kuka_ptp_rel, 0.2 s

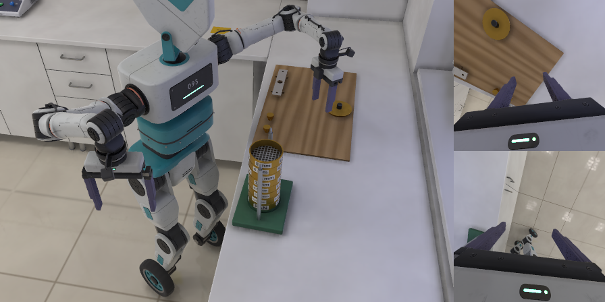R joints 158 59 -136 71 -67 115 -124, 398 -501 353, 0 0 -100, -79 -62 0, 128. L joints 115 66 -101 98 102 -100 -80, 441 373 184, 0 -1 -100, 93 -38 0, 74. Torso joints 392. Base. Camera 1128 -914 1265, -49 54 -68, 75 66 -3

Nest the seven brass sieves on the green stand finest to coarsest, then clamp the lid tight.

R: PTP_REL {A1 -0.04, A2 -0.04, A3 0.00, A4 -0.12, A5 0.00, A6 0.01, A7 -0.08}
L: PTP_REL {A1 -1.21, A2 5.68, A3 -1.95, A4 -2.39, A5 -3.26, A6 1.39, A7 -11.94}
L: GRIP(66.9)
